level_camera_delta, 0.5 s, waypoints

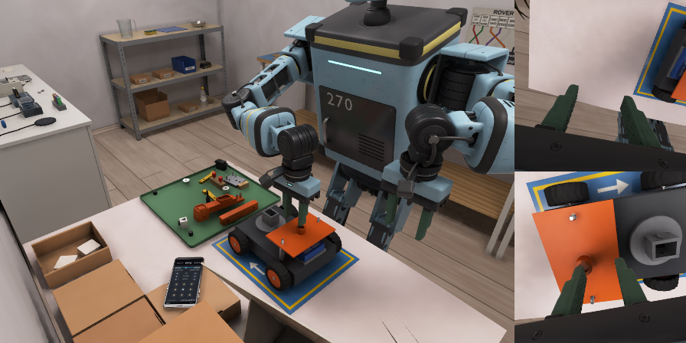R 85 565 723, 0 100 0, -69 0 72, 37. L 287 465 562, 0 100 -1, -66 0 75, 55. Base. Camera 1517, -1 51 86, 100 2 0

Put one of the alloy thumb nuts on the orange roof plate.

R374517639500431501504 L499500500500500500500 B500500500
